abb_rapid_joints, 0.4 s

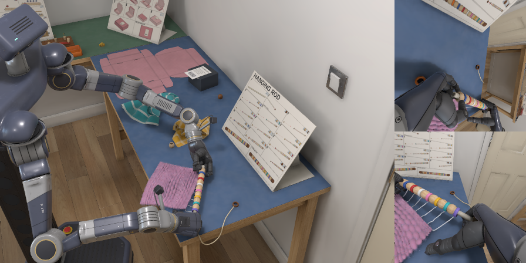R joints 69 41 -78 84 61 -47 11, 560 -235 784, 9 48 -87, 100 -3 9, 36, tips 60 -13 115, 21 42 64, 5 33 87, -9 37 59, -15 24 69. L joints 21 62 -80 53 113 -49 69, 600 -53 848, -18 -98 -9, -54 2 84, 9, tips 18 -30 106, 18 -63 108, 6 -44 64, -10 -42 57, -21 -41 52. Torso joints 524. Base. Camera 570 -1165 1953, 1 78 -63, 100 -4 -2
T_ROB_R: MoveAbsJ [68.8,41.0,-77.8,84.3,60.9,-47.3,10.9], vmax, fine, tool0;
T_ROB_R: g_MoveTo 35.8;
T_ROB_R: Set_thumb [59.7,-13.0,115.2];
T_ROB_R: Set_index [20.7,42.5,64.0];
T_ROB_R: Set_middle [5.2,33.1,87.0];
T_ROB_R: Set_ring [-9.4,37.4,59.0];
T_ROB_R: Set_little [-14.7,23.9,68.9];
T_ROB_L: MoveAbsJ [21.5,61.7,-80.5,52.5,112.9,-48.9,68.7], vmax, fine, tool0;
T_ROB_L: g_MoveTo 8.8;
T_ROB_L: Set_thumb [18.1,-29.9,106.1];
T_ROB_L: Set_index [18.3,-63.1,108.2];
T_ROB_L: Set_middle [6.2,-44.3,64.1];
T_ROB_L: Set_ring [-10.4,-41.9,57.5];
T_ROB_L: Set_little [-21.5,-40.8,52.3];
Set_torso [524.2];
Set_base [0.0,0.0,0.0];

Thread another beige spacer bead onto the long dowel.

T_ROB_R: MoveAbsJ [67.9,40.4,-77.9,84.5,59.4,-46.9,12.2], vmax, fine, tool0;
T_ROB_R: g_MoveTo 35.6;
T_ROB_R: Set_thumb [59.6,-13.1,115.9];
T_ROB_R: Set_index [20.6,42.5,63.5];
T_ROB_R: Set_middle [5.2,33.1,87.7];
T_ROB_R: Set_ring [-9.7,40.2,57.2];
T_ROB_R: Set_little [-12.5,24.2,68.0];
T_ROB_L: MoveAbsJ [22.1,61.4,-80.0,52.0,113.1,-49.8,67.5], vmax, fine, tool0;
T_ROB_L: g_MoveTo 0.0;
T_ROB_L: Set_thumb [17.9,-32.7,104.4];
T_ROB_L: Set_index [19.1,-57.2,105.9];
T_ROB_L: Set_middle [6.2,-43.7,65.0];
T_ROB_L: Set_ring [-10.6,-42.2,57.1];
T_ROB_L: Set_little [-21.1,-40.8,52.3];
Set_base [-0.1,-0.1,0.0];
